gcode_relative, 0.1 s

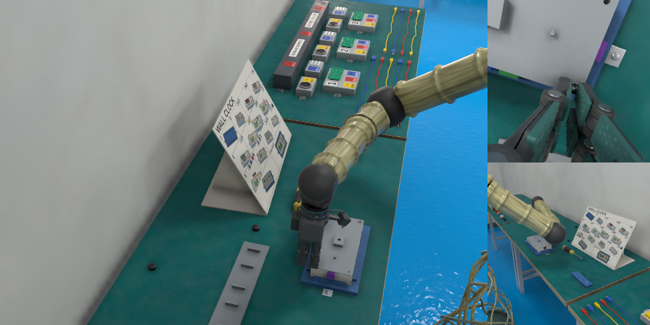R 585 94 63, 2 0 -100, -1 100 0, 8. Base. Camera 480 1161 1105, 20 -79 -58, -97 -25 0

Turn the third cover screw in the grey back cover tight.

G91 G1 X-0.8 Y-2.8 Z0.0 A0.1 B0.0 C-11.4 S0.0
